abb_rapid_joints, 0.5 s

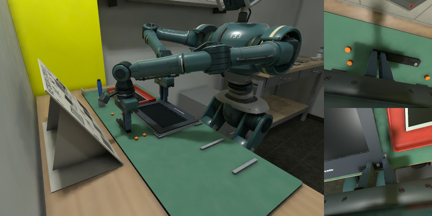R joints 101 40 -114 124 -92 72 -101, 351 -134 42, 0 0 -100, 7 -100 0, 22. L joints 89 -1 -106 37 -78 80 -138, 606 41 35, 0 0 -100, 8 -100 0, 7. Torso joints 389. Base. Camera 793 647 392, -44 -80 -41, -88 48 2
T_ROB_R: MoveAbsJ [101.2,40.0,-113.5,124.4,-91.9,71.7,-101.3], vmax, fine, tool0;
T_ROB_R: g_MoveTo 21.8;
T_ROB_L: MoveAbsJ [89.0,-0.9,-105.9,37.4,-77.8,79.8,-138.2], vmax, fine, tool0;
T_ROB_L: g_MoveTo 6.5;
Set_torso [388.7];
Set_base [0.0,0.0,0.0];

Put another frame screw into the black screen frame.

T_ROB_R: MoveAbsJ [102.2,40.2,-112.6,124.4,-90.4,72.6,-101.8], vmax, fine, tool0;
T_ROB_L: MoveAbsJ [90.5,0.0,-105.5,39.0,-77.5,80.8,-137.6], vmax, fine, tool0;
T_ROB_L: g_MoveTo 0.0;
